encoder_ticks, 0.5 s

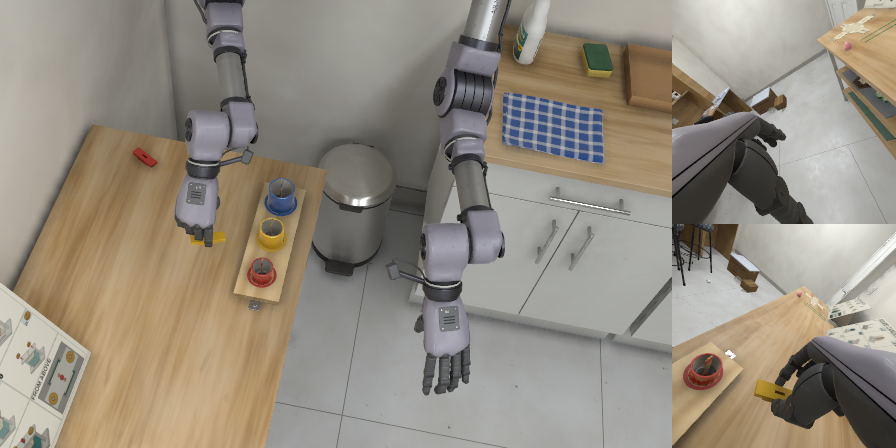R joints -33 8 108 -9 -40 25, 279 -334 126, 0 -1 -100, 97 -24 0, 6, tips 14 32 124, 22 61 125, 5 45 62, -12 43 55, -28 40 51. L joints 27 -13 63 164 54 -172, 621 29 202, 0 0 -100, -100 0 0, 96, tips 15 12 123, 26 -105 124, 5 -106 125, -16 -106 122, -40 -102 103. Torso joints 714. Base. Camera 1185 -339 1452, -56 16 -81, 15 98 10
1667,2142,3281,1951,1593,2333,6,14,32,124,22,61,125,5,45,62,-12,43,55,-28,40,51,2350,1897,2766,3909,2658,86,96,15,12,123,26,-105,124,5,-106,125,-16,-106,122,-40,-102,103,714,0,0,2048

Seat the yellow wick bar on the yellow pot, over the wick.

1650,2148,3357,2306,1531,1760,0,16,43,121,21,51,122,5,44,63,-12,42,56,-27,40,51,2350,1897,2766,3909,2657,86,96,15,12,123,26,-105,124,5,-106,125,-16,-106,122,-40,-102,103,714,0,0,2048
